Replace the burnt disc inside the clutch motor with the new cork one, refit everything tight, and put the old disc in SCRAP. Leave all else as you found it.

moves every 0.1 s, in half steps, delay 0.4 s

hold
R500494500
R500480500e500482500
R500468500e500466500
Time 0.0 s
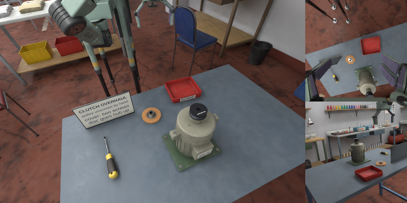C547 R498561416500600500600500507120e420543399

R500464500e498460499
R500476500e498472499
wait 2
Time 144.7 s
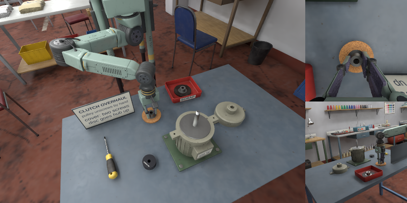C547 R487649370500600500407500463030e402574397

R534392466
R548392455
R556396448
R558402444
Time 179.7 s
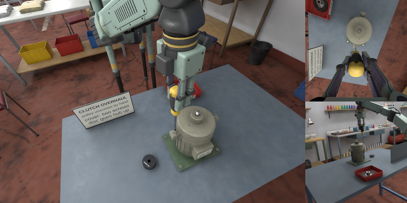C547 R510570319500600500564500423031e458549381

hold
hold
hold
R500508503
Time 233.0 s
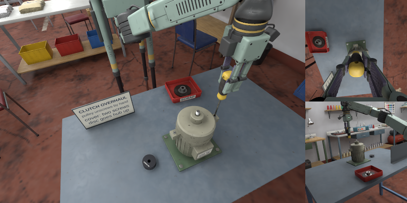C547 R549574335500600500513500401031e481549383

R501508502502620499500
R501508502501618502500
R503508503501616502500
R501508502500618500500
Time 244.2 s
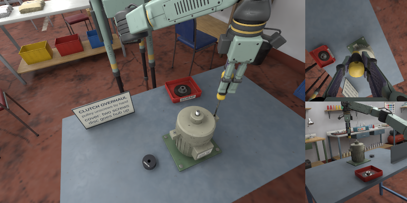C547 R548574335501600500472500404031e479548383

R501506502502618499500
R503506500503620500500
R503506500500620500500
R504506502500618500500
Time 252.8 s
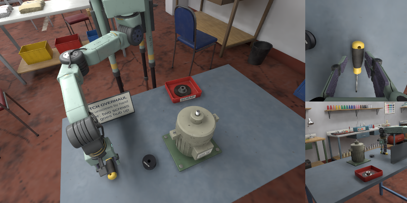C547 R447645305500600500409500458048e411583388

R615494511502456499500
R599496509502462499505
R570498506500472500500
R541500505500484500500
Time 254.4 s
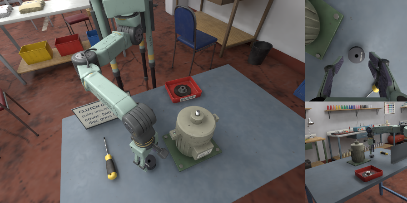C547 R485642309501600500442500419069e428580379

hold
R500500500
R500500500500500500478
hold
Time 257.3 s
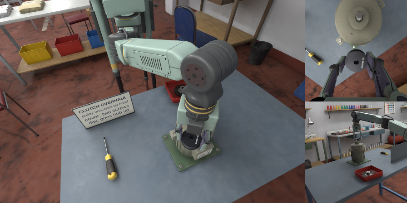C547 R522597306500600500597500477054e472561376

R505504553502452499500
R501524530503476500500
R500528513502490499500
R500518503500498500500
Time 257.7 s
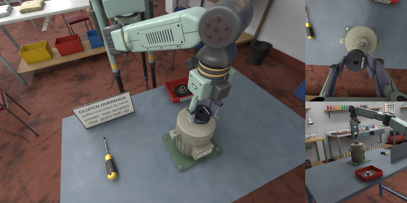C547 R529586320500600499588500548054e466555378

hold
hold
hold
R499510498500498500500
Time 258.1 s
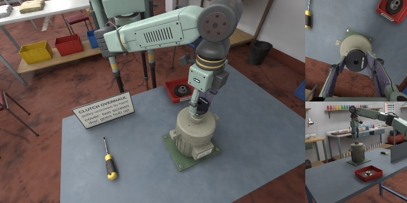C547 R530589328500600500574500567054e460557377

R500520497500494500500
R502524499
R500518500
R498510501
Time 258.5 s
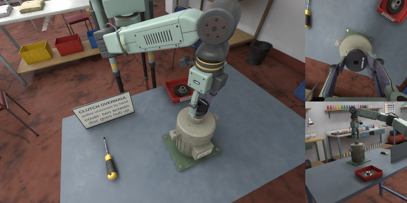C547 R530590328500600500574500567054e460558377

hold
hold
R500502500501514502500
R500502500501534502500
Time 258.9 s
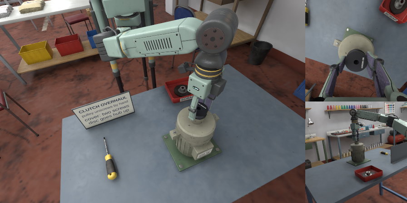C547 R530595327500600500572500569054e458560376

R500502500500566500500
R500502500500596500500
R500502500500612500500
R500502500500614500500
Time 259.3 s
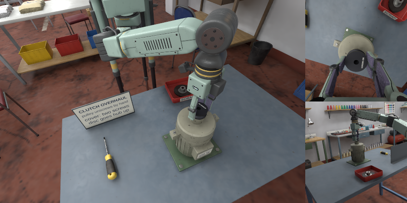C547 R530595327500600500577500564054e458560376

R500502500500616500500
R500502500500616500500e498498501
R500502500500618500500
R500502500500614500500
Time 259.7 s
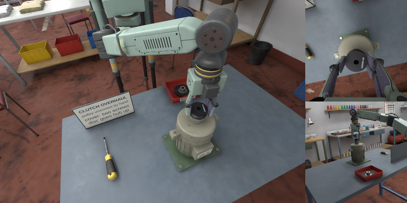C547 R530595327500600500600500501054e458559377

R500502500502616499500
R500502500500616500500
R500502500500616500500
R502502499500616500500
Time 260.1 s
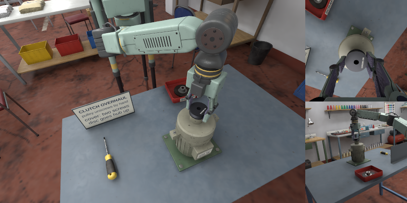C547 R530595328500600500568500426054e458557377

R502502499500614500500
R502502499500618500500
R502502499500618500500
R500502500502614499500
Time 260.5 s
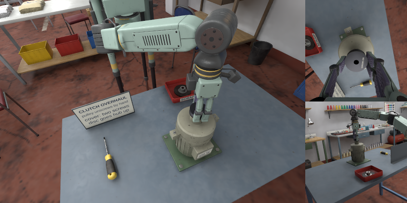C547 R530595328500600500491500400054e458555378

R500502500502616499500
R500502500502618499500
R500502500502616499500e500498500
R500502500500616500500
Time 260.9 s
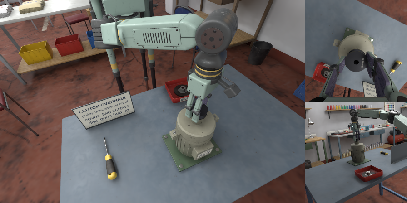C547 R530595328500600500421500439054e458552379

R500502500500618500500
R500502500500616500500e497506497
R500502500500616500500
R500502500502616499500
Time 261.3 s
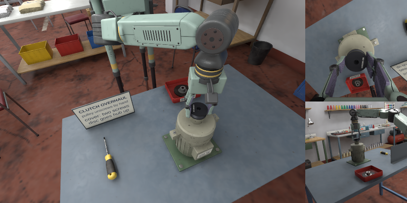C547 R530595328500600500402500519054e458549381

R500502500502616499500
R500502500500612500500
R500502500500584500500
R500502500500552500500
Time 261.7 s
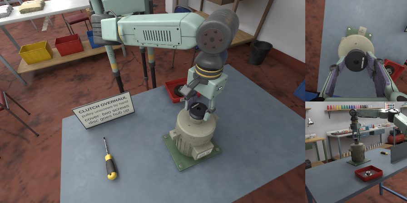C547 R530595328500600500448500585054e458549381

R500502500501524502500
R500502500501508502500
hold
hold
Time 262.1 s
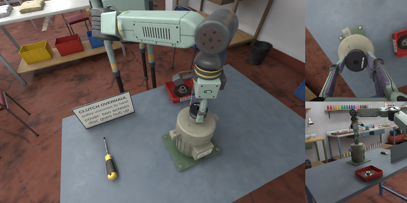C547 R530595327501600500513500599054e459546382

R500502500500496500510
R498502501500492500508
R498500501500484500500
R500498500500472500500
R502500499500440500500
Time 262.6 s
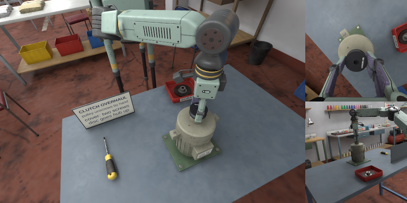C547 R530595327500600500520500598054e459545382

R500500500500406500500
R500500500500386500500
R500500500500384500500
R500500500500382500500
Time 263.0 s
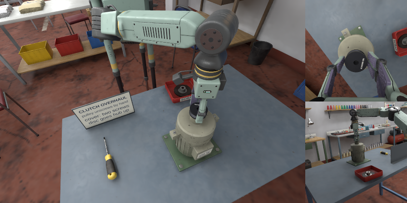C547 R530595328500600500509500600062e459546382

R500500500500386500500
R500500500500382500500
R500500500500386500500
R500500500500384500500
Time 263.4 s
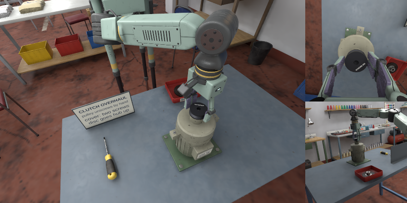C547 R530595328500600500439500579062e458549381

R500500500500386500500
R500500500500386500500
R500502500500386500500
R500500500500384500500
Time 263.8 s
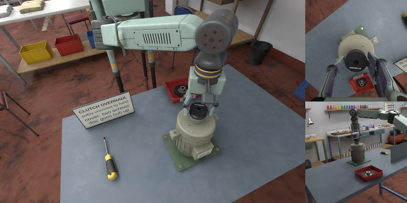C547 R530595328500600500400500508062e458553379

R500500500500382500500
R501500502500384500500
R500500500500386500500
R500500500500386500500
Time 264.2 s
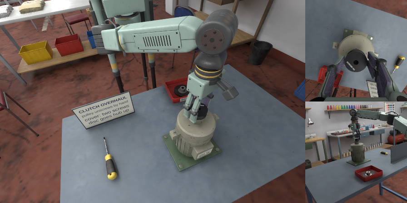C547 R530595328500600500427500432062e458555378

R500500500500384500500
R500502500500386500500
R500500500500384500500
R500500500500384500500
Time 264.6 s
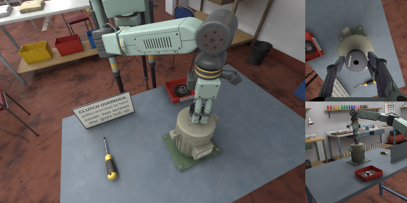C547 R530595328500600500502500400062e458558377

R500500500500384500500e501498502
R500500500500386500500
R500500500500384500500
R500500500500382500500
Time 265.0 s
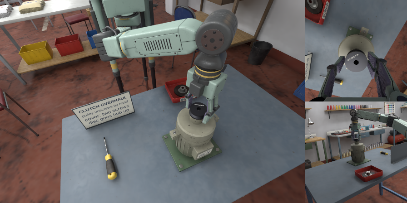C547 R530595328500600500575500434062e458560376

R500500500500392500495
R500500500500420500500
R500500500500454500488
R500500500500476500500
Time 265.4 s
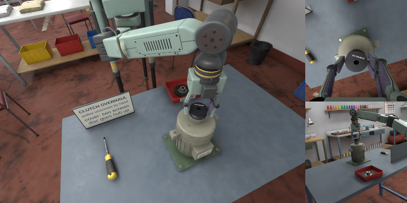C547 R530595328500600500599500512062e458561376

hold
R502500499500508500500
R500500500500530500494
R500500500500566500500
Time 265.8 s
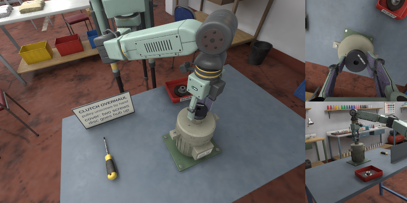C547 R530595328500600500576500565055e459562376

R500500500500596500500
R502500499500612500500
R502500499500614500500
R502500499500614500500
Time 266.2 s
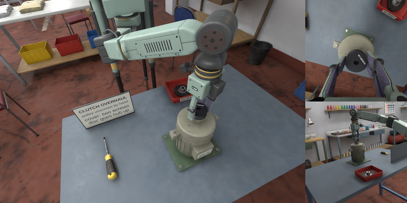C547 R530595328500600500579500561054e459562376

R502500499500616500500
R502500499500616500500
R502500499498616501500
R502500499498618501500
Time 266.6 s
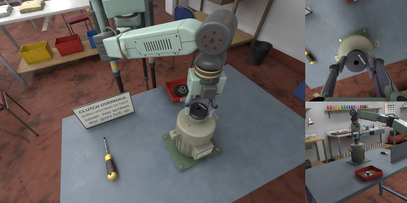C547 R530595328500600501600500490054e458560376

R499500498500618500500
R499500498500616500500
R499500498500614500500
R500500500501616502500e502478509
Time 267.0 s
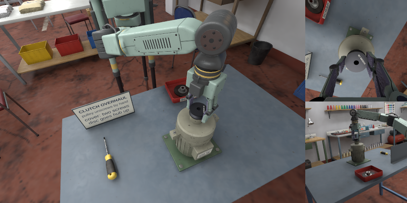C547 R530595328500600500560500420054e458558377

R499500498501616502500
R500500500500616500500
R500500500502616499500
R500500500502616499500
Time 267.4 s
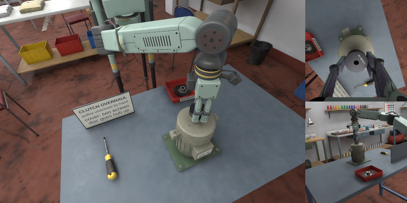C547 R530595328500600500481500402054e458555378

R500500500502614499500
R498500501502616499500
R498500501502616499500e499502498
R498500501502616499500
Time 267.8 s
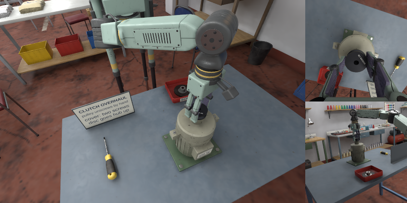C547 R530595328500600500414500449054e458551380

R500500500502618499500e500500500
R500500500500618500500e499504498
R500500500500614500500
R501500502500616500500
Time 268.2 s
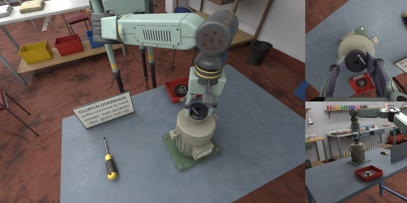C547 R530595327500600500404500528054e458549381

R501500502500614500500
R501500502500584500500
R500500500500550500500
R500500500500524500500
